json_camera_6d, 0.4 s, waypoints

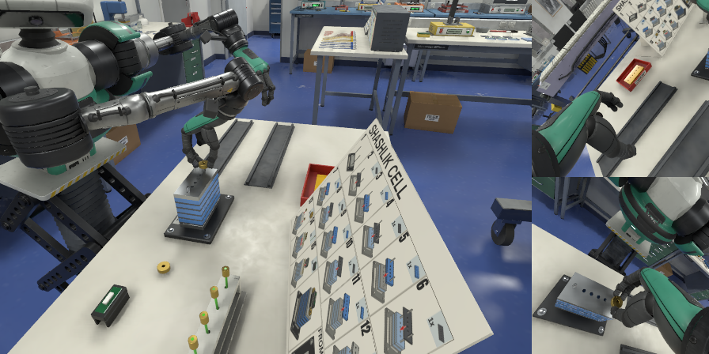R -144 -36 730, 0 84 54, -94 -19 30, 17, tips 15 29 124, 24 61 125, 6 60 125, -10 42 56, -22 41 52. L -38 -233 935, 0 84 54, -84 -30 46, 77, tips 15 -1 124, 24 -93 125, 7 -93 126, -10 -40 66, -22 -39 59. Base. Camera 496, 0 -84 -54
{"right": {"position": [-0.144, -0.036, 0.730], "rotation": [-0.353, 0.509, -0.785, -0.936, -0.189, 0.297], "gripper": 0.017, "thumb": [0.015, 0.029, 0.124], "index": [0.024, 0.061, 0.125], "middle": [0.006, 0.060, 0.125], "ring": [-0.010, 0.042, 0.056], "little": [-0.022, 0.041, 0.052]}, "left": {"position": [-0.038, -0.233, 0.935], "rotation": [-0.545, 0.453, -0.705, -0.838, -0.297, 0.457], "gripper": 0.077, "thumb": [0.015, -0.001, 0.124], "index": [0.024, -0.093, 0.125], "middle": [0.007, -0.093, 0.126], "ring": [-0.010, -0.040, 0.066], "little": [-0.022, -0.039, 0.059]}, "base": [0.000, 0.000, 0.000]}

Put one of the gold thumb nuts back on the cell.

{"right": {"position": [-0.145, -0.032, 0.732], "rotation": [-0.355, 0.509, -0.784, -0.935, -0.189, 0.301], "gripper": 0.002, "thumb": [0.016, 0.040, 0.122], "index": [0.023, 0.055, 0.124], "middle": [0.006, 0.055, 0.123], "ring": [-0.010, 0.042, 0.056], "little": [-0.021, 0.040, 0.052]}, "left": {"position": [-0.038, -0.233, 0.935], "rotation": [-0.545, 0.453, -0.705, -0.838, -0.297, 0.457], "gripper": 0.077, "thumb": [0.015, 0.000, 0.124], "index": [0.024, -0.093, 0.125], "middle": [0.007, -0.093, 0.126], "ring": [-0.010, -0.041, 0.065], "little": [-0.021, -0.039, 0.059]}, "base": [0.000, 0.000, 0.000]}
